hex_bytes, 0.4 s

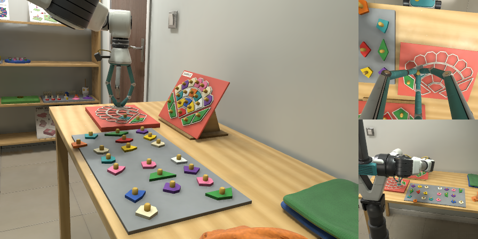R -206 263 1126, -1 100 0, -5 0 100, 8, tips 0 -11 198, 8 5 199, -9 5 199. Base. Camera 1125, 2 26 96, 100 -6 0

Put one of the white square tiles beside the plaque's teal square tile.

87E93B8E17EC7FA8E0FFF800800800800800800800800800800800800
